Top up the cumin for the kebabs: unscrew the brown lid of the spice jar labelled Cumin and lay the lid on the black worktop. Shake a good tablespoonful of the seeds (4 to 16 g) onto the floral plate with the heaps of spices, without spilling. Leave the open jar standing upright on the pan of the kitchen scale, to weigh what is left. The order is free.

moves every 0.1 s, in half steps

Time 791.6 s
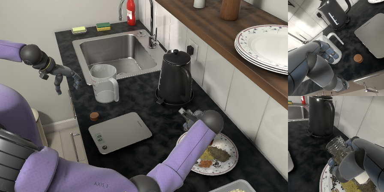C537 R533671434455586525552502585000t517530603i526538604m507538604e494643347 L421659479500600500418500443057t517496606i526424606m507424606e326603467

R404490537517488539500
R404494537517486539500
R403502539518486537500
R403506539518488537500
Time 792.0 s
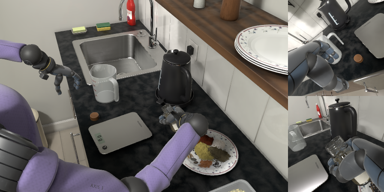C537 R511671443430565530542504591000t517530603i526538604m507538604e488650351 L421659479500600500418500443057t517496606i526424606m507424606e327603467

R401510538518488537500
R402510536520486538500
R404514537518486537500
R405516538516488536500
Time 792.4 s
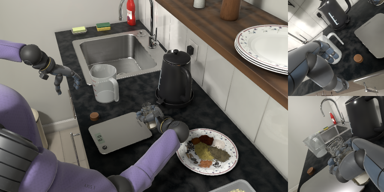C537 R490674452412538529532502595000t517530602i526538604m507538604e477657358 L421659479500600500418500443057t517496606i526424606m507424606e327603467

R411516536514490531500
R420518531512492526500
R434524524510494518500
R447528520504496511500
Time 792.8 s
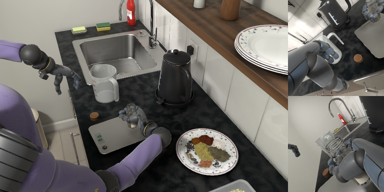C537 R474679458405519526527500596000t517530602i526538604m507538604e467661365 L421659479500600500418500443057t517496606i526424606m507424606e327603467

R460528515
R472524509500500500500
R485514504
hold
